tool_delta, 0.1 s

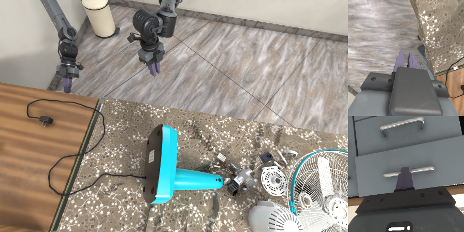R -522 814 500, -11 57 -81, 99 0 -14, 0. L -40 594 476, 12 98 -13, -66 -2 -75, 14. Base. Camera 1476, 6 91 41, 100 -7 0

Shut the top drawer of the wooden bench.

R493500510500500500501 L500500500 B500500500
